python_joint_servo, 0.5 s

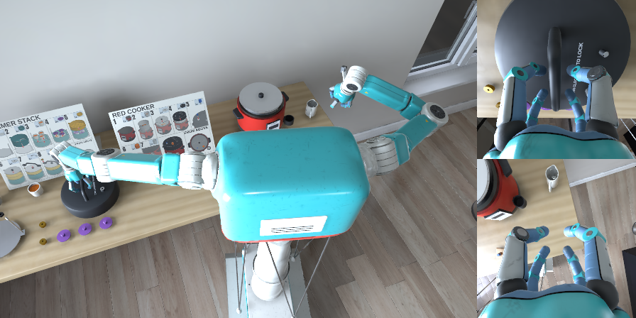R joints 49 65 -35 126 -116 95 17, 450 -292 330, 43 -1 -90, -65 -69 -31, 36, tips 0 -25 123, 24 0 123, 0 25 123, -25 0 123. L joints 27 74 -56 27 -69 66 -80, 280 791 93, -1 0 -100, 87 -49 -1, 46, tips 0 30 123, 29 0 123, 0 -30 123, -30 0 123. Torso joints 574. Base. Camera -575 187 1356, 59 -4 -80, -7 -100 -1
right.servo_j([0.851, 1.143, -0.609, 2.207, -2.019, 1.662, 0.304])
right.gripper.move(0.036)
right.move_thumb(0.000, -0.025, 0.123)
right.move_index(0.024, 0.000, 0.123)
right.move_middle(0.000, 0.025, 0.123)
right.move_ring(-0.025, 0.000, 0.123)
left.servo_j([0.474, 1.298, -0.973, 0.463, -1.206, 1.158, -1.389])
left.gripper.move(0.046)
left.move_thumb(0.000, 0.030, 0.123)
left.move_index(0.029, 0.000, 0.123)
left.move_middle(0.000, -0.030, 0.123)
left.move_ring(-0.030, 0.000, 0.123)
torso.move(0.574)
base.move(0.000, 0.000, 0.000)

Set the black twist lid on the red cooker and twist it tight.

right.move_index(0.025, 0.000, 0.123)
left.servo_j([0.473, 1.299, -0.973, 0.464, -1.206, 1.157, -1.388])
left.gripper.move(0.032)
left.move_thumb(0.000, 0.021, 0.123)
left.move_index(0.021, 0.000, 0.123)
left.move_middle(0.000, -0.023, 0.123)
left.move_ring(-0.022, 0.000, 0.123)
